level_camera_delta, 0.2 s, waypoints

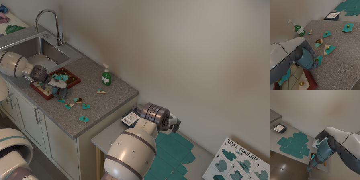R 208 931 758, 0 100 0, 72 0 70, 119, tips 21 -14 152, 30 130 154, 6 130 155. L -382 1339 1373, 0 100 -1, -89 0 -46, 7, tips 21 -39 153, 23 -78 155, 9 -54 93. Base. Camera 2286, 6 66 74, 100 -10 0

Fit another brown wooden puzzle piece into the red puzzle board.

R500500500t500500500i500500500m500500500 L500506499500500500495t500497500i500504500m500500500 B500500500
